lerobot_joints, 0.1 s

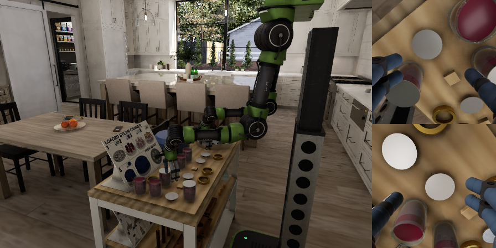R joints -28 -2 91 -38 -77 -107, 458 -96 929, -2 0 -100, -75 66 1, 76, tips 0 -47 146, 12 46 147, -12 46 147. L joints 27 2 89 37 -77 108, 484 357 939, -1 0 -100, 76 -64 -1, 76, tips 0 47 146, 12 -46 146, -12 -46 147. Torso joints 828. Base. Camera 16 1293 1516, 36 -88 -29, -92 -38 0
{"right_j1.pos": -27.6, "right_j2.pos": -1.5, "right_j3.pos": 91.0, "right_j4.pos": -37.6, "right_j5.pos": -77.0, "right_j6.pos": -106.6, "right_grip.pos": 61, "right_thumb_x.pos": 0.0, "right_thumb_y.pos": -47.4, "right_thumb_z.pos": 145.9, "right_index_x.pos": 11.5, "right_index_y.pos": 46.0, "right_index_z.pos": 146.8, "right_middle_x.pos": -11.5, "right_middle_y.pos": 46.0, "right_middle_z.pos": 146.8, "left_j1.pos": 27.2, "left_j2.pos": 2.0, "left_j3.pos": 88.9, "left_j4.pos": 37.1, "left_j5.pos": -76.5, "left_j6.pos": 108.4, "left_grip.pos": 60, "left_thumb_x.pos": 0.0, "left_thumb_y.pos": 47.1, "left_thumb_z.pos": 145.7, "left_index_x.pos": 11.5, "left_index_y.pos": -46.0, "left_index_z.pos": 146.5, "left_middle_x.pos": -11.5, "left_middle_y.pos": -46.0, "left_middle_z.pos": 146.6, "t1.pos": 827.8, "forward.pos": 0.0, "left.pos": 0.0, "turn_left.pos": 0.0}

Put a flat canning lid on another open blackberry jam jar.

{"right_j1.pos": -30.5, "right_j2.pos": 2.0, "right_j3.pos": 86.7, "right_j4.pos": -37.5, "right_j5.pos": -76.7, "right_j6.pos": -105.4, "right_grip.pos": 61, "right_thumb_x.pos": 0.0, "right_thumb_y.pos": -47.6, "right_thumb_z.pos": 145.9, "right_index_x.pos": 11.5, "right_index_y.pos": 46.4, "right_index_z.pos": 146.8, "right_middle_x.pos": -11.5, "right_middle_y.pos": 46.4, "right_middle_z.pos": 146.8, "left_j1.pos": 29.2, "left_j2.pos": 1.5, "left_j3.pos": 87.5, "left_j4.pos": 36.9, "left_j5.pos": -75.8, "left_j6.pos": 106.6, "left_grip.pos": 60, "left_thumb_x.pos": 0.0, "left_thumb_y.pos": 46.9, "left_thumb_z.pos": 145.7, "left_index_x.pos": 11.5, "left_index_y.pos": -45.8, "left_index_z.pos": 146.4, "left_middle_x.pos": -11.5, "left_middle_y.pos": -46.2, "left_middle_z.pos": 146.6, "t1.pos": 827.8, "forward.pos": 0.1, "left.pos": -0.1, "turn_left.pos": 0.0}
